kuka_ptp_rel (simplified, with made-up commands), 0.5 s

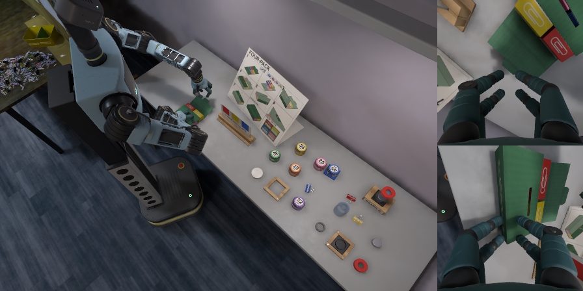R joints 49 11 -120 103 5 -73 100, 283 44 30, 49 21 -85, 78 33 53, 20, tips 19 -18 131, 19 18 131, -19 18 131, -19 -18 131. L joints 27 37 -59 105 32 -86 31, 415 159 79, 16 7 -98, -91 41 -12, 16, tips 19 15 131, 19 -17 131, -19 -17 131, -19 17 131. Torso joints 862. Base. Camera 252 -810 1233, 10 48 -87, 94 -33 -8

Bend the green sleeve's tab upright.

R: GRIP(20.6)
R: SET_index({index_x 0.0, index_y 1.3, index_z -0.5})
L: PTP_REL {A1 0.06, A2 -3.58, A3 7.10, A4 -8.72, A5 9.78, A6 -3.78, A7 6.83}
L: GRIP(10.8)
L: SET_thumb({thumb_x 0.0, thumb_y -0.8, thumb_z 0.6})
L: SET_index({index_x 0.0, index_y 0.8, index_z 0.2})
L: SET_middle({middle_x 0.0, middle_y 0.1, middle_z 0.3})
L: SET_ring({ring_x 0.0, ring_y -2.3, ring_z 0.1})
